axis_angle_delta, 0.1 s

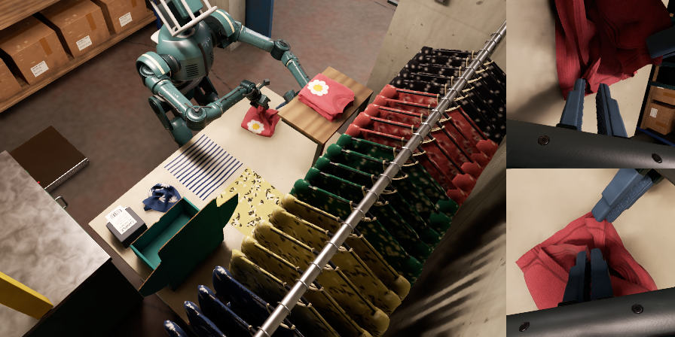R 421 139 88, 19 47 -86, 98 -1 21, 4. L 463 203 46, -57 -36 -73, -79 0 62, 15. Base. Camera 1178 -892 1501, -33 42 -84, 76 65 3

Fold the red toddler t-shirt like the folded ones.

right position: 0.0 0.0 0.0; gripper: 0.5
left position: 0.8 1.7 1.6; rotation: 0.00 -1.00 0.00 3.5
base: 0.0 0.0 0.0
